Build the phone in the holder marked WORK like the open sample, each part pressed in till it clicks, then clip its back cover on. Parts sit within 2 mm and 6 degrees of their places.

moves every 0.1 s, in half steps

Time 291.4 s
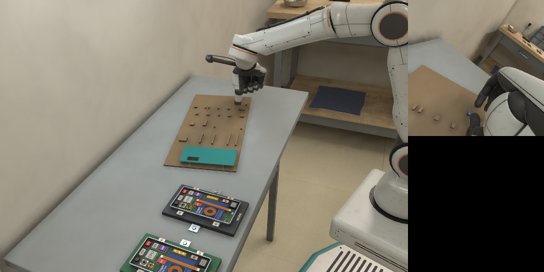C534 R525668550491600502526500597004t524548655i525585657m509561605r486557594l470555584e609571462

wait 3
R501498499
hold
Ri501499500
hold
R500500500t501502500i501498500
R492504500t501503499i500498499m500500499r500500498l500501499
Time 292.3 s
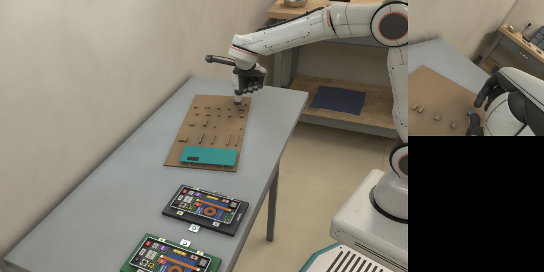C534 R525668550491600503526500597004t524548655i526585657m509561605r486557594l470555584e609571462

R483508503499498501500t500502500i499498500m500501500r499500500l500501500
R489510503t500501499i499498499m500500499r500500499
R499508501t500499500i499500500m500500501r500500501
R501506499t500499500
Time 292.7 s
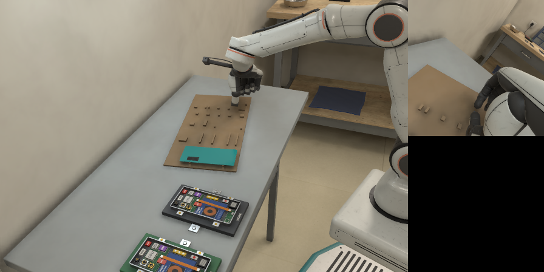C534 R522671550491600502525501597000t524550654i525583656m509561604r486557593l469556584e606572463

R501504499t500500501
hold
Rt500501500
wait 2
Rt500505500i501495500
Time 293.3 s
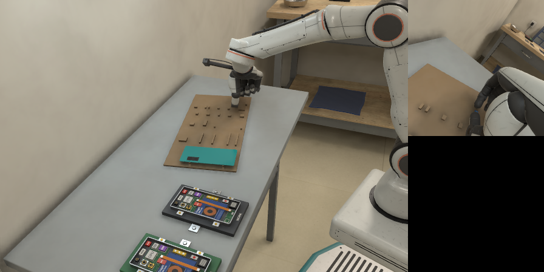C534 R522672550491600502525500597001t524550655i525584656m509561605r486557594l469556584e606572463

hold
hold
Rt500504500i500495500
Rt500499500i500499500
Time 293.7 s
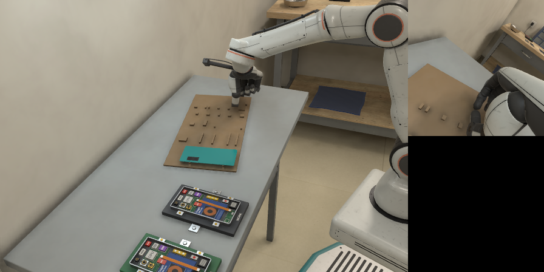C534 R522671550491600502525500597000t524555655i526580657m509561605r486557594l469556584e606572463

Rt500501499i500498499m500500498r500500498l501500498
R503496500m500500496r500500496l501500496
R503486500t500503498i500497498m500500495r500500496
R500478489500502500500i500497499m500500495r500500496l500501497
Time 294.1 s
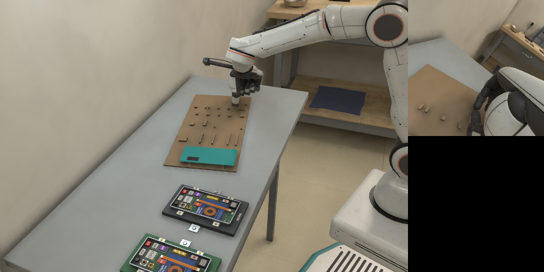C534 R522670550491600502525500597000t524554655i526579657m509562602r486557590l470556581e607572463

R499474467m500500496r500501497l500501498
R496474445500504500500m500501497r500501497l500501498
R494474424500504500500t501503499
R493478408500504500500
